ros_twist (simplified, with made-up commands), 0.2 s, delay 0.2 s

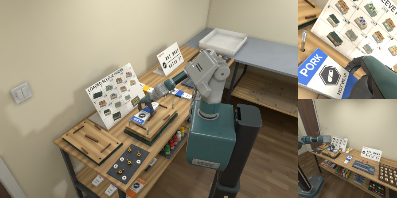R 405 -391 92, -1 5 -100, 93 -36 -3, 68, tips 15 3 125, 24 87 125, 6 86 125, -10 42 56, -22 41 51. Base. Camera 112 685 1062, 19 -77 -61, -97 -24 0

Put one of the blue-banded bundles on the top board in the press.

twist: {linear: {x: -0.016, y: -0.036, z: 0.093}, angular: {x: 0.01, y: 0.00, z: -0.20}}
gripper: {position: 0.078}
thumb: {thumb_x: 0.000, thumb_y: -0.023, thumb_z: 0.000}
index: {index_x: 0.000, index_y: 0.025, index_z: 0.000}
middle: {middle_x: 0.000, middle_y: 0.024, middle_z: 0.000}
ring: {ring_x: 0.001, ring_y: -0.006, ring_z: 0.008}
little: {little_x: 0.001, little_y: -0.005, little_z: 0.005}
cmd_vel: {linear: {x: 0.000, y: 0.000}, angular: {z: 0.00}}
